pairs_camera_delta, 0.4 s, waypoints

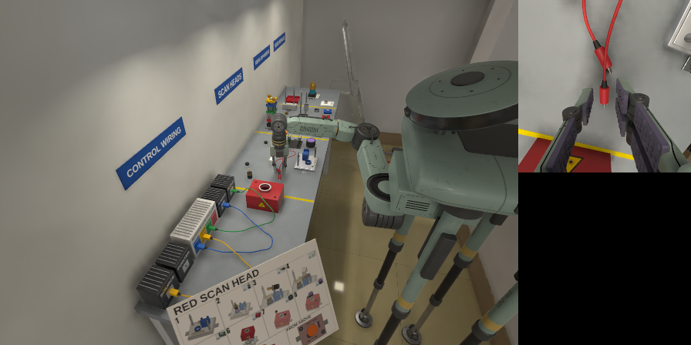R 98 -15 1288, 6 80 60, 100 -4 -4, 28. Base. Camera 1672, -5 -79 -61

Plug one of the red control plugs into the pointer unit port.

position x=+1 y=+24 z=+16 rotation rx=+3.6 ry=+0.5 rz=+0.1 | base forward=+0 left=+0 turn_left=+0.0
